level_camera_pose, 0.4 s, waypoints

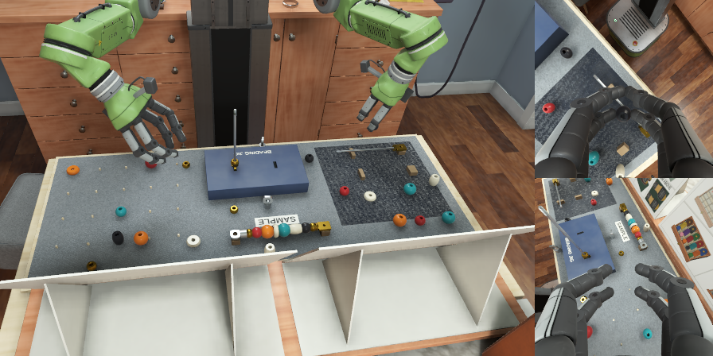R -163 573 641, 64 76 -12, -19 0 -98, 30, tips 18 -23 147, 18 23 147, -18 23 147, -18 -23 147. L 299 646 862, -21 97 15, 57 0 82, 0, tips 18 7 146, 18 -5 146, -18 -17 147, -18 17 146. Base. Camera 757, 4 71 70, 100 -6 0
R459643410564576488481500402030t500500500i500500500m500500500r500500500 L575661466479597515557500582000t500500500i500500500m500500500r500500500 B500500500

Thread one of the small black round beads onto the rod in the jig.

Rt500499500 L555651454475596509533500594000t500497499i500506499m500505499r500496499
